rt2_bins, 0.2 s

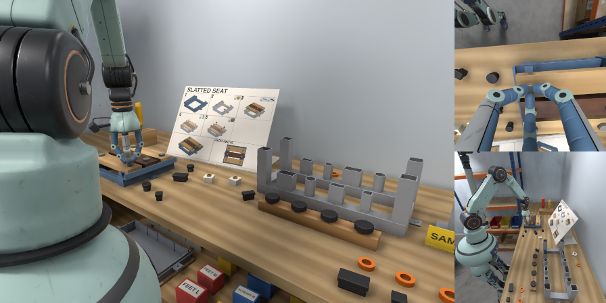R 321 372 78, 0 -1 -100, 56 83 -1, 8, tips 0 -12 147, 12 7 148, -9 5 146. Base. Camera -114 -370 354, 74 60 -30, 63 -78 -2

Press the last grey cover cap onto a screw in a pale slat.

0 128 128 128 128 128 128 238 128 128 128 128 128 128 128 128 128 128 128 128
